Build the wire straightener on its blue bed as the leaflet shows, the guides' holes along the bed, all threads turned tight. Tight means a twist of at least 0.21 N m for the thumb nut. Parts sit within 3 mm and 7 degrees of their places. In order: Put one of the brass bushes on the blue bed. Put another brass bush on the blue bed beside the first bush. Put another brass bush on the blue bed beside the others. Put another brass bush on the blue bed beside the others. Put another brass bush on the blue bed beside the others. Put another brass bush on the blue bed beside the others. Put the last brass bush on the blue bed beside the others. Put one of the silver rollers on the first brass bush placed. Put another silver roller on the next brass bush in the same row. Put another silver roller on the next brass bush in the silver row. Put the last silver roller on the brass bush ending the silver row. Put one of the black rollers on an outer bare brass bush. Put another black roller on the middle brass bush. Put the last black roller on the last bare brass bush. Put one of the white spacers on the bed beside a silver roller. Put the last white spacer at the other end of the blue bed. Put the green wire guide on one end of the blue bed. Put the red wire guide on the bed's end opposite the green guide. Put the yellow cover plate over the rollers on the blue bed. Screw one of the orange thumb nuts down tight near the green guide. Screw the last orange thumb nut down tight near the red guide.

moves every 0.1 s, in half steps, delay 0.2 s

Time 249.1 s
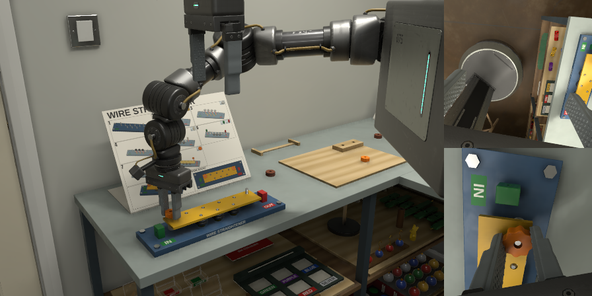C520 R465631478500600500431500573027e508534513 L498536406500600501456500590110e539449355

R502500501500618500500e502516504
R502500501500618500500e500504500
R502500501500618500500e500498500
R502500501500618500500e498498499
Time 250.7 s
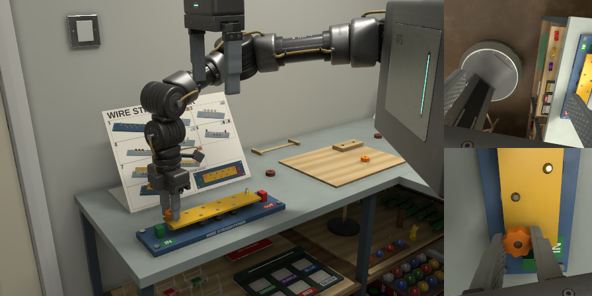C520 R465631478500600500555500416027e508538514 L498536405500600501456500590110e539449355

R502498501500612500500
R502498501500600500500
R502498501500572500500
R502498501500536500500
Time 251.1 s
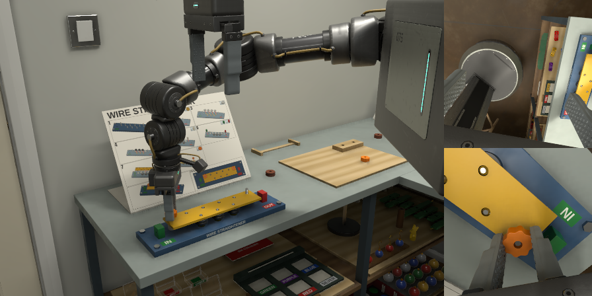C520 R465631478500600500480500402027e509540514 L497536406500600501456500590110e539449354

hold
hold
hold
R502498501500500500511
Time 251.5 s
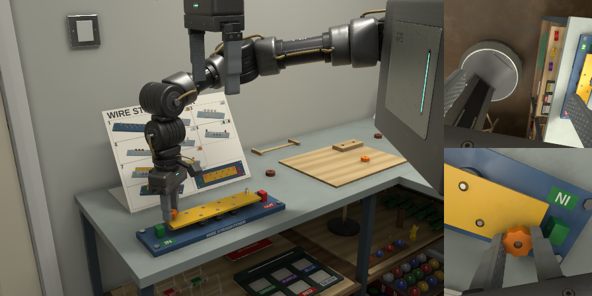C520 R465631478500600500464500407027e509541514 L498536406500600501456500590110e539449354

hold
hold
R500498500500498500500
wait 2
R501500498500474500500
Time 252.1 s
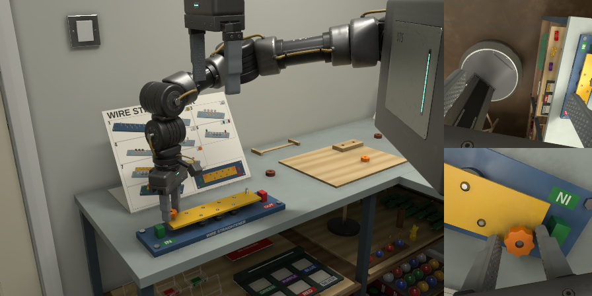C520 R466631479500600500464500407038e509541514 L498536406500600500456500590110e539449354

R501500498500430500500e497480497
R500500500500396500500
R500498500500384500500
R500498500500382500500
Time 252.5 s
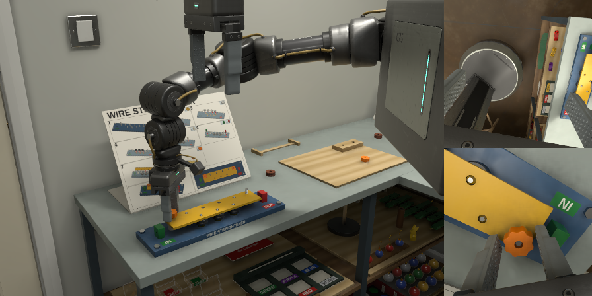C520 R466631478500600500495500400039e508538514 L498536406500600500456500590110e539449355

R500498500500382500500e496468492
R500500500500382500500
R500500500500380500500
R500500500500382500500
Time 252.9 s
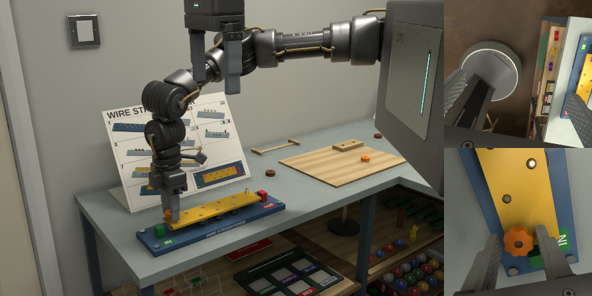C520 R466631478500600500570500429039e508532512 L498536406500600500456500590110e539449355

R500500500500380500500
R500498500500382500500
R501498498500382500500e500494497
R500498500500382500500e499502502
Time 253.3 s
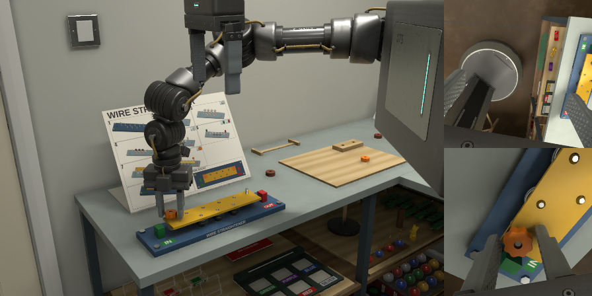C520 R465631478500600500600500505039e507528510 L498536406500600500456500590110e539449355

R502500501500380500500
R499500502500382500500e498498499
R500500500500382500500e499504502
R501500498500380500500e502504501
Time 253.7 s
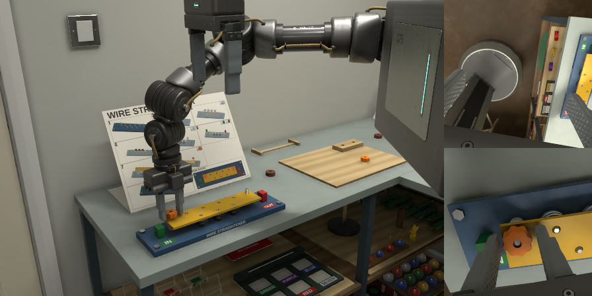C520 R466631478500600500564500577039e507527510 L498536406500600500456500590110e539450355

R500498500499380502500e499496504
R502502501500382500500e502504501
R499500502500382500500e499504502
R500502500500382500500e497502500
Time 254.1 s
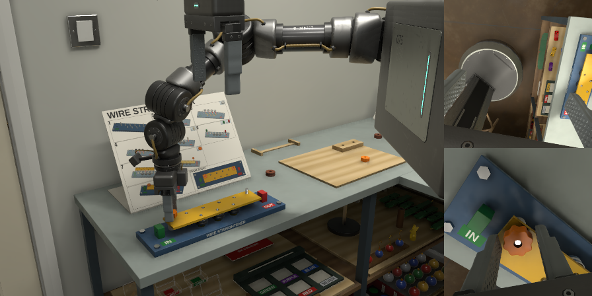C520 R466631478500600500485500599039e507528510 L498536406500600500456500590110e539449355

R500498500500382500500e499500502
R500498500500380500500e500500500
R500498500500382500500e500500500
R500500500500382500500
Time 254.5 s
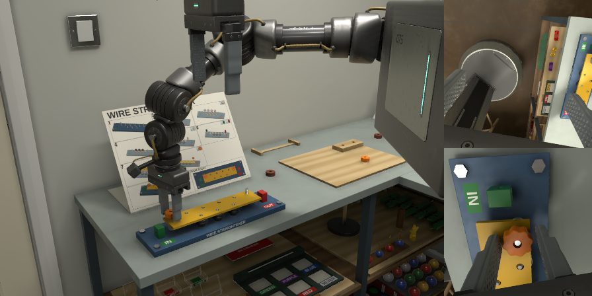C520 R466631478500600500417500556039e507528510 L498536406500600500456500590110e539449355

R500500500500380500500e500496497
R501500498500402500500
R503502500500440500500
R500502500500474500500
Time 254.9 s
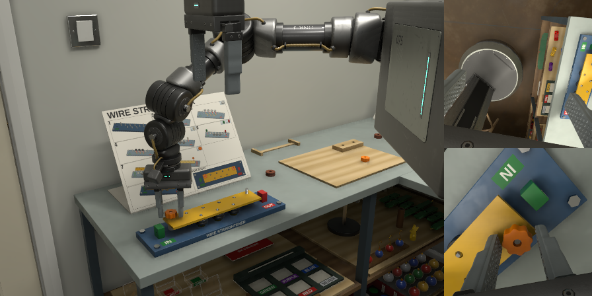C520 R465631478500600500403500477039e507527510 L498536406500600500456500590110e539449355

hold
R500500500498498499500
hold
R500500500500500500479
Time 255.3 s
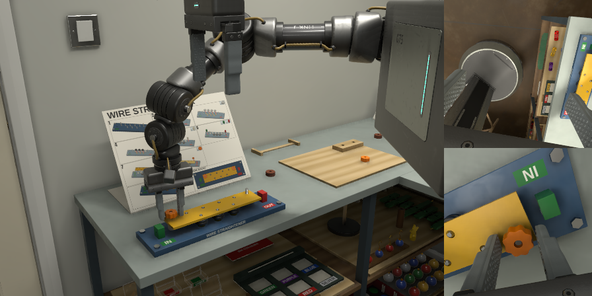C520 R465631478500600500409500459038e507526509 L498536406500600500456500590110e539450355

hold
hold
hold
R501500498500516500500
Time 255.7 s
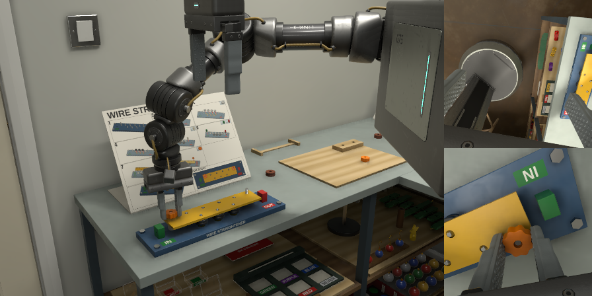C520 R465631478500600500409500459028e507526509 L498536406500600500456500590110e539449355

R501500498500544500500
R501500498500576500500
R501500498500600500500
R501500498500614500500
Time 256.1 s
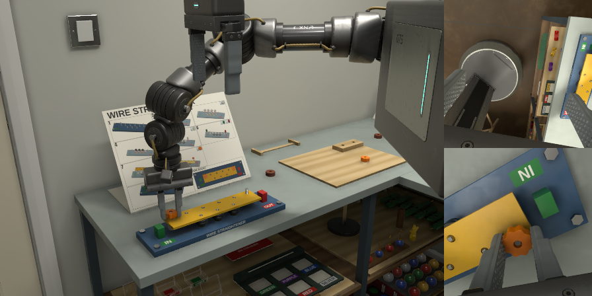C520 R465631478500600500403500478028e507528510 L498536406500600500456500590110e539449355

R500500500500618500500
R500500500500618500500
R500500500500618500500
R500500500500618500500
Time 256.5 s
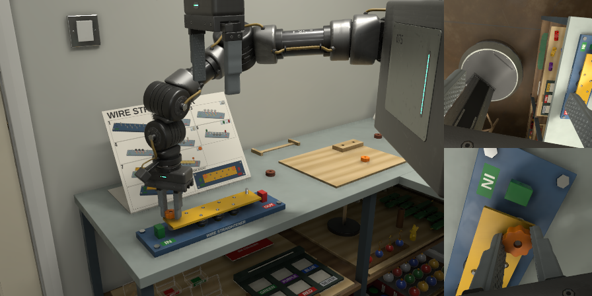C520 R466631478500600500415500553028e508534513 L498536406500600500456500590110e539449355

R500500500500618500500e505516504
R500500500500618500500
R500498500500618500500e502502501
R500498500500618500500e500500500
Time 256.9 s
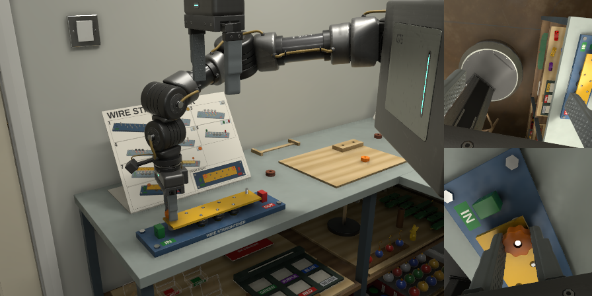C520 R466631478500600500482500598028e508538514 L498536406500600500456500590110e539449354

R499498502500618500500e498496499
R499498502500618500500e500496500
R499498502500618500500e500498500
R499498502500618500500e502496501
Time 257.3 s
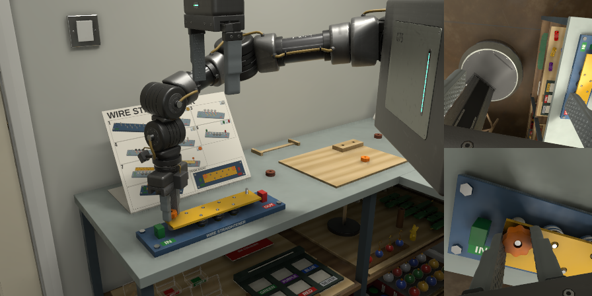C520 R466631478500600500561500580028e508538513 L498536406500600501456500590110e539449354

R500498503500618500500e502498504
R500498503500618500500e500500503
R500498503500618500500e502496504
R500498503502618501500
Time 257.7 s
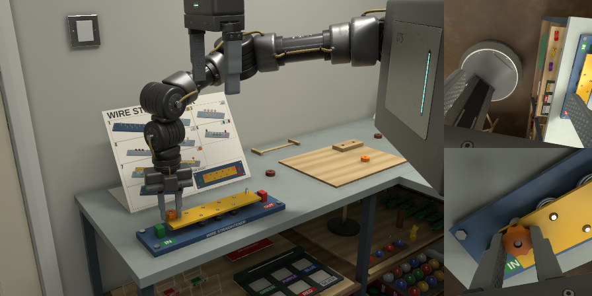C520 R466631478501600500600499509028e508538514 L498536405500600501456500590110e539449354

R500498503502618501500e500502503
R502498501500618500500e499494502
R502498501500618500500e500496503
R502498501500620500500e500496503
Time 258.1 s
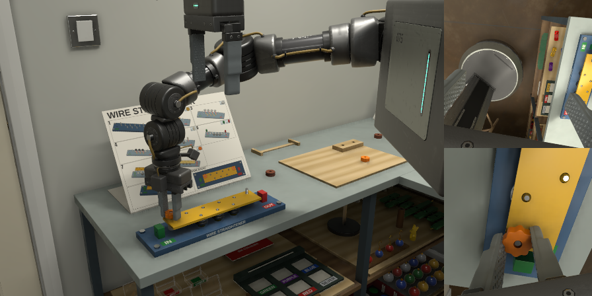C520 R465631478500600500574500433028e508538514 L498536406500600501456500590110e539450354

R502498501500618500500
R502498501501608498500
R502498501501594498500
R502498501500566500500e500510500
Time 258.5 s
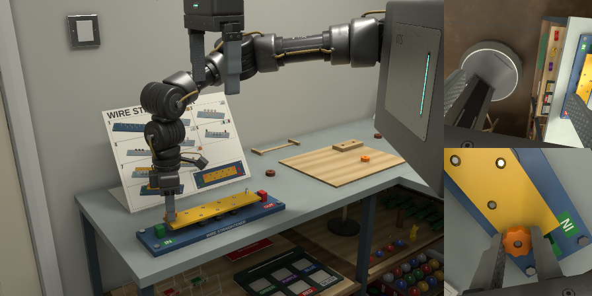C520 R465631478500600499501499400028e509540514 L498536406500600500456500590110e539450355

R502498501500534500500
hold
hold
hold
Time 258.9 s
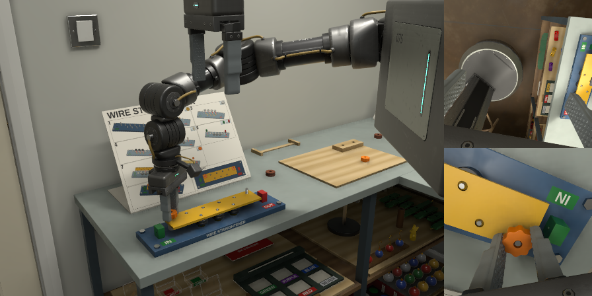C520 R465631478500600500462500407028e509542515 L498536406500600500456500590110e539449354

R503498500500498500511
hold
hold
hold
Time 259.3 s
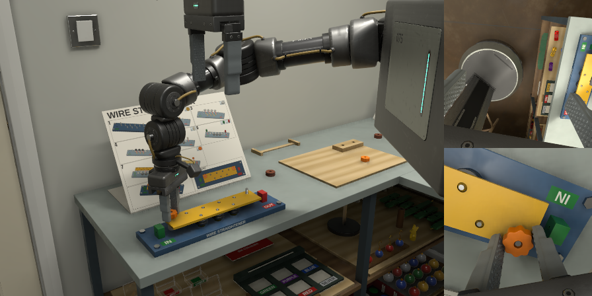C520 R466631478500600500463500407038e509541515 L498536406500600500456500590110e539449354

R500500500500476500500
R500500500500432500500
R500498500500396500500
R500500500500384500500e494472492
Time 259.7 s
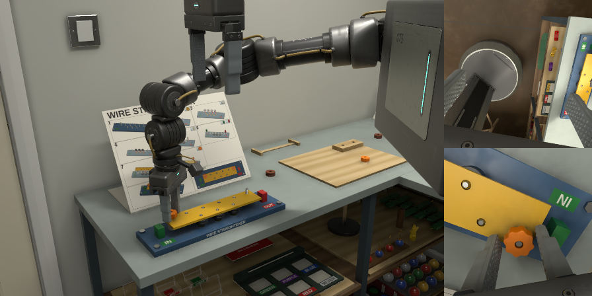C520 R466631478500600500482500402039e509540515 L498536406500600500456500590110e539449354

R500500500500380500500
R501500498500380500500
R501498498500380500500
R500498500500382500500e498466487
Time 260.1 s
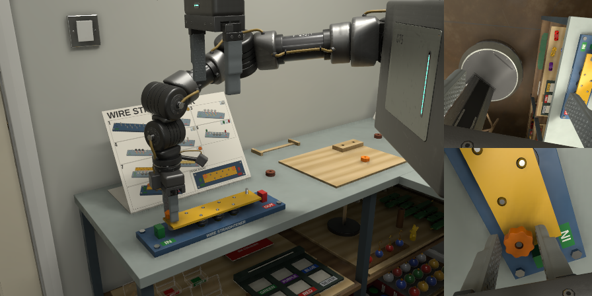C520 R466631478500600500561500421039e508535513 L498536406500600500456500590110e539450354

R500498500500382500500
R500498500500382500500
R500500500500380500500
R500500500499380502500e500492500
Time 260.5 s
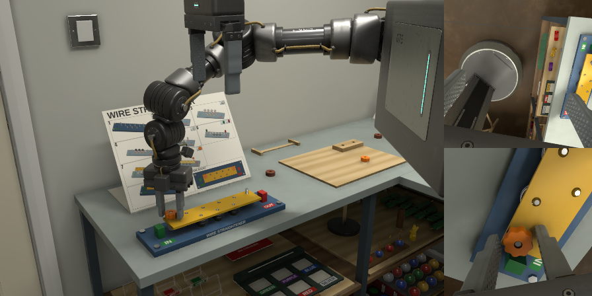C520 R466631478500600500600500491039e507529511 L498536406500600500456500590110e539449354

R500500500499382502500e499498504
R502500501500382500500e500504503
R500500500500382500500
R499498502500382500500e496496499
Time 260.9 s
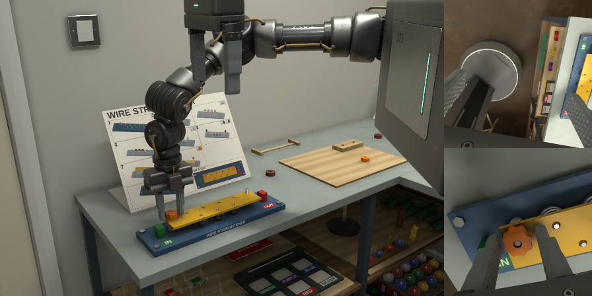C520 R466631478500600500573500569039e507528510 L498536406500600500456500590110e539450354

R500500500500380500500e498500499
R501500498500380500500e500508503
R500500500499380502500e500502506
R499500502499382502500e502496501
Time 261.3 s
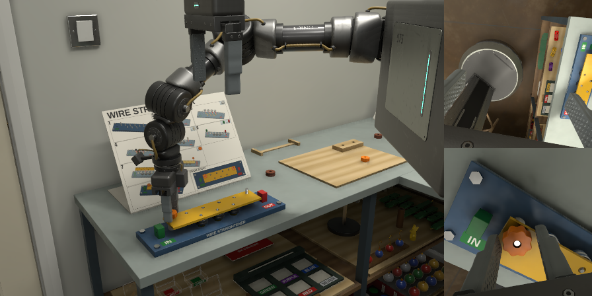C520 R466631478500600500498500600039e507528510 L498536406500600500456500590110e539449354

R500500500500382500500e498500499
R501498498500380500500e499504502
R501500498500380500500e503504500
R499500502500382500500e498500499
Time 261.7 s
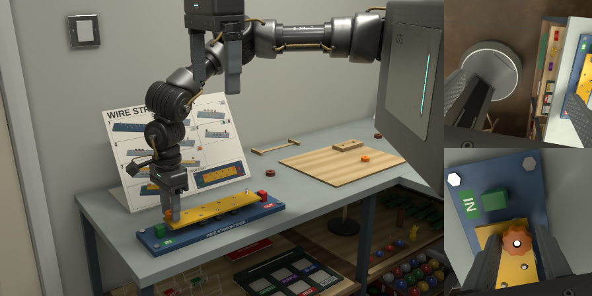C520 R466631478500600500425500566039e507528510 L498536406500600500456500590110e539449354

R500500500500380500500e498500499
R500498500500382500500e498498499
R500500500500402500500
R500502500500440500500e501502498
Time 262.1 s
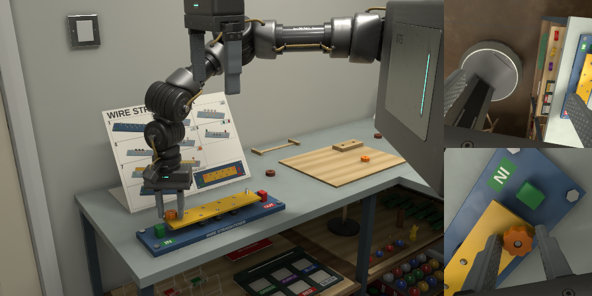C520 R466631478500600500401500488039e507528510 L498536406500600500456500590110e539449354

R500502500500472500500
hold
hold
hold
